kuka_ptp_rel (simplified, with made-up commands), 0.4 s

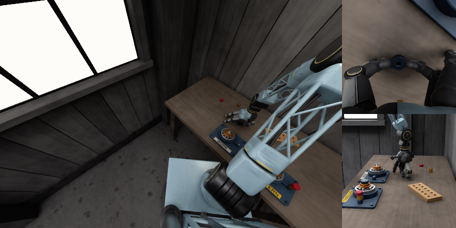R joints 41 41 11 115 -15 26 -92, 555 -319 866, 0 0 -100, 29 96 0, 33, tips 0 -30 158, 30 117 163, 0 25 159, -30 117 163. Torso joints 547. Base. Camera 13 209 1689, 58 5 -81, 9 -100 0

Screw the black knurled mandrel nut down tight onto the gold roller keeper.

PTP_REL {A1 3.25, A2 -4.74, A3 4.09, A4 0.95, A5 -1.52, A6 4.26, A7 -7.18}
GRIP(17.7)
SET_thumb({thumb_x 0.0, thumb_y 1.1, thumb_z 0.1})
SET_index({index_x 0.0, index_y -8.7, index_z 5.4})
SET_ring({ring_x 0.0, ring_y -8.9, ring_z 5.5})
